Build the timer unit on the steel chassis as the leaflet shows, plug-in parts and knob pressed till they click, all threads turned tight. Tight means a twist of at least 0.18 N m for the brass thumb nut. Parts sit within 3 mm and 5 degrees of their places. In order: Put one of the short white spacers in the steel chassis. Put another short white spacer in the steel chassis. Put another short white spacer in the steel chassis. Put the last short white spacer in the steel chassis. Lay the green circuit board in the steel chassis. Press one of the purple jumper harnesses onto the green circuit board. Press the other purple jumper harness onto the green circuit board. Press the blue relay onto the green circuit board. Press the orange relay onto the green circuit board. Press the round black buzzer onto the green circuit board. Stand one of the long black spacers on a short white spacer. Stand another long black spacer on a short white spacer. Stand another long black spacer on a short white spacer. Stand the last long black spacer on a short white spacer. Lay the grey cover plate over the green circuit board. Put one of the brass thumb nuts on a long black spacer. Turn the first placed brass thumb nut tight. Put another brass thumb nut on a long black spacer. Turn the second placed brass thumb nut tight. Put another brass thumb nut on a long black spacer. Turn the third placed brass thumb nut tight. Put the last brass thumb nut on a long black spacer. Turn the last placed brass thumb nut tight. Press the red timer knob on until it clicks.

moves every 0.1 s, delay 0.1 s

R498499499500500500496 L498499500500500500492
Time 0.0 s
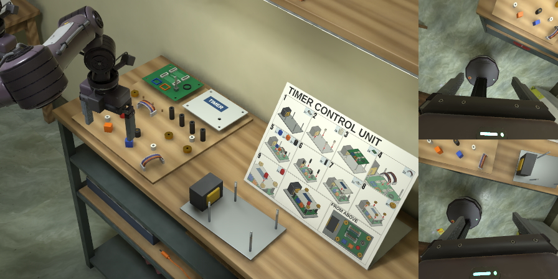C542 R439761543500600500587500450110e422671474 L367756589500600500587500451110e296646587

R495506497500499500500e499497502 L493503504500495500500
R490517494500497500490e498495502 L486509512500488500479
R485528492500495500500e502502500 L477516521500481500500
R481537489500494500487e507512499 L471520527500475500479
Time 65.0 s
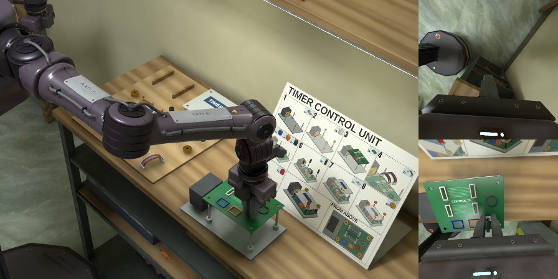C542 R523804514500600500572500431012e458712487 L367798687500600500535500594000e301695679

hold
R498504500500500499500
R498510500
R498512500500500499500
R499511500
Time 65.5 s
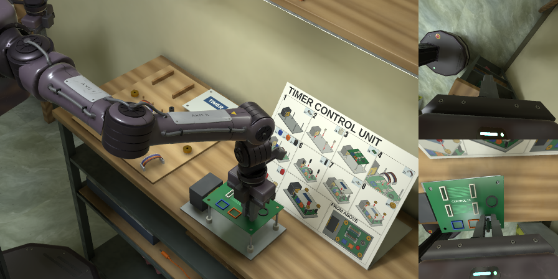C542 R523807514501600500572499431012e458712487 L367798687500600500535500594000e301695679

R499510500
R499508500
R498504500
hold
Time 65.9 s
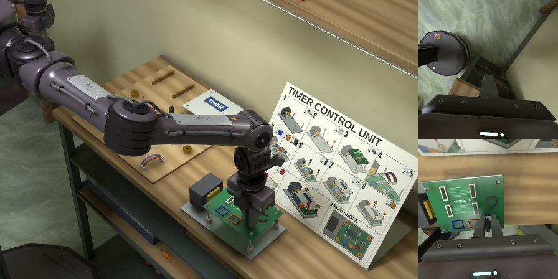C542 R523812515501600500572499431012e459712488 L367798687500600500535500594000e301695679

hold
hold
R499509500
R499519500
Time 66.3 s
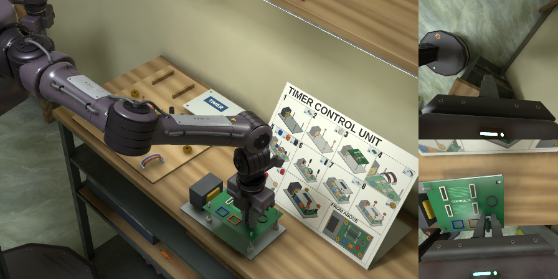C542 R523814514501600500572499431012e460712489 L367798687500600500535500594000e301695679

R499521500
R499517500500500500512
R498509500
R498502500
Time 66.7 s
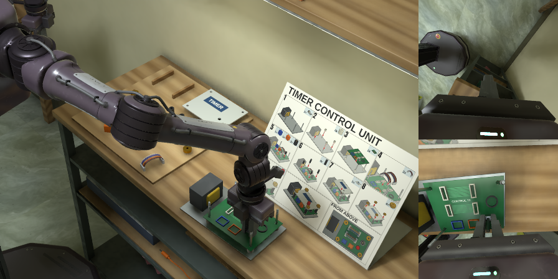C542 R523821515501600500572499431012e463712492 L367798687500600500535500594000e301695679

hold
hold
hold
R499499500
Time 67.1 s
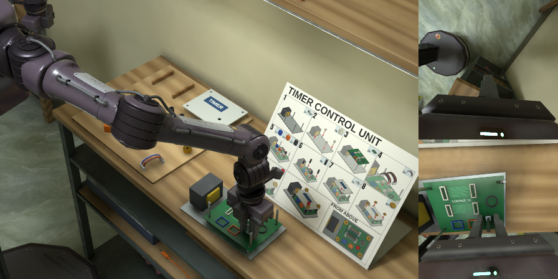C542 R523822515501600500572499431024e463712492 L367798687500600500535500594000e301695679

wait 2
R499485500
R498471500
R497460502
R494454506500500500505
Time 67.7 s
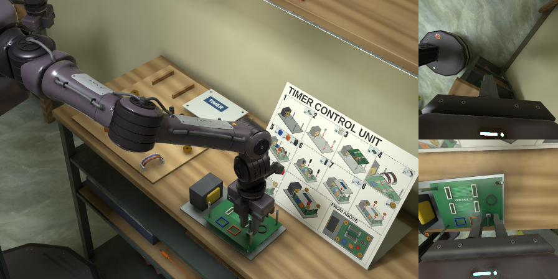C542 R522814515501600500572499431024e459711488 L367798687500600500535500594000e301695679

R487460519
R480472532500500500509
R476485541
R474494544500500501513
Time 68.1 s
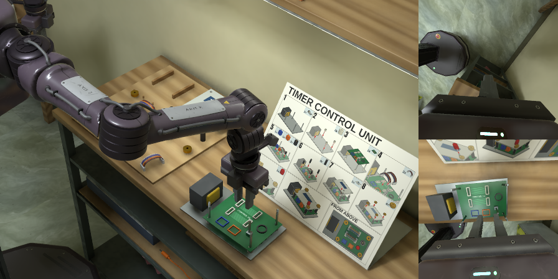C542 R517798525502600500572499431026e457711485 L367798687500600500535500594000e301695679

R472499545
R472500546500500500504
R472499545
R472498545501499500504
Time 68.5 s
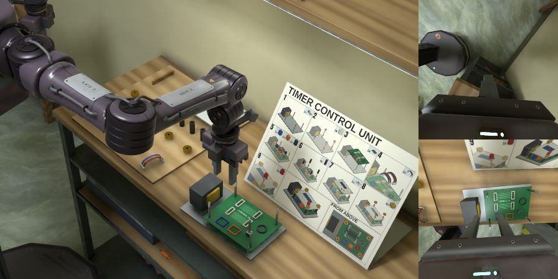C542 R505798546502600500572499431041e461710490 L367798687500600500535500594000e301694679

R472499545
R473499544500500501504
R473499545500500501500
R472499545500499500504e519495535 Le502499500
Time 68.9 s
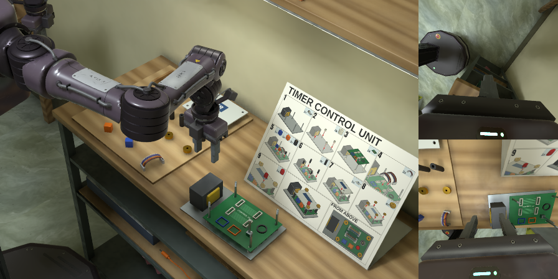C542 R494798566501600500573499431049e469710501 L367798687500600500535500594000e301694679

R472499544e518493538
R473498544501500500504
R472500544
R473499545500500501505
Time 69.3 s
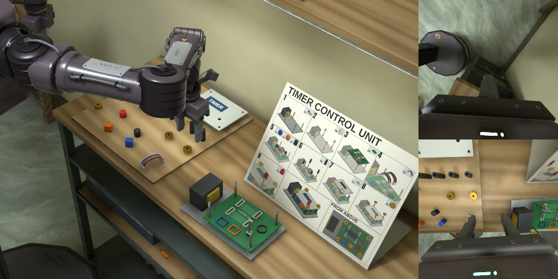C542 R482798586501600500573499432057e476708518 L367798687500600500535500594000e301694679

R473499545
R473499545501499500504e505497549 Le502499500
R473499544e501497549
R473498544500500500504e498497551
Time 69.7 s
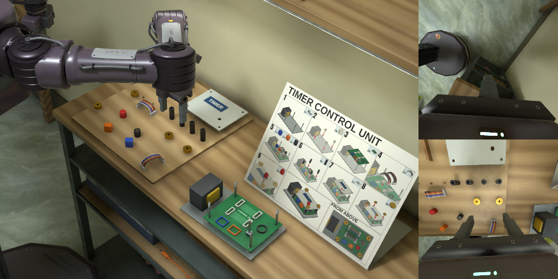C542 R472798604500600500573500432066e478707534 L367798687500600500535500594000e301694679

R473499544e494493553
R473501544501499500504e490493552 Le502501501
R474506543
R475511541500500500504
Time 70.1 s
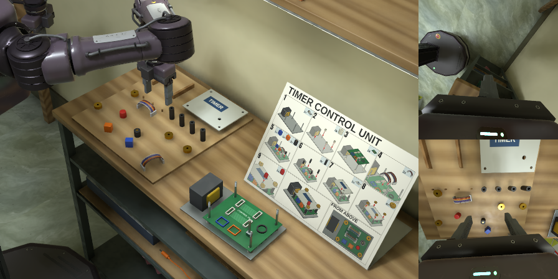C542 R459799627501600500574500433074e475705562 L367798687500600500535500594000e301694679

R478521536
R483530528
R490531516
R496526506e492514511
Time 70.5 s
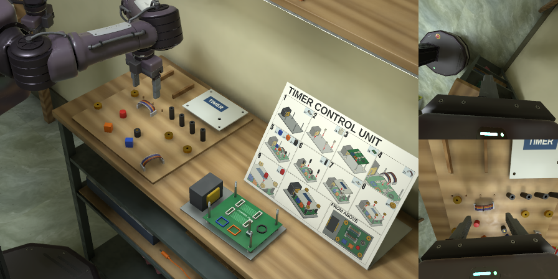C542 R450809642500600499574499432078e468712577 L367798687500600500535500594000e301694679

R499515500e496505504
R500504498501499500503
hold
hold
